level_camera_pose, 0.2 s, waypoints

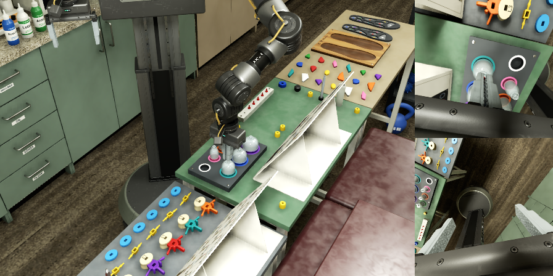R -399 633 1220, 0 100 0, -99 0 -12, 110. L 43 1027 1141, 0 100 0, -82 0 58, 4. Base. Camera 1125, -2 64 77, 100 2 0
R400658555500600500401500488110 L511757535500600500418500558004 B500500500

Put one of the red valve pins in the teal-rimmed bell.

L511758535500600500418500558000
